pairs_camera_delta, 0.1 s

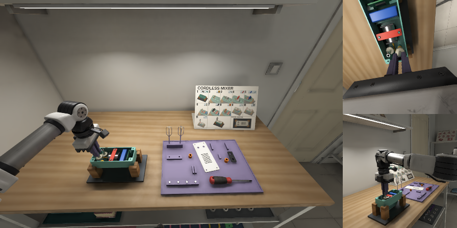R -328 169 571, 1 80 60, 2 60 -80, 10. Base. Camera 637, 0 -80 -60

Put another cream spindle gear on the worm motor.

position x=+1 y=+9 z=+7 rotation rx=+0.1 ry=-0.1 rz=+0.1 grip=-10
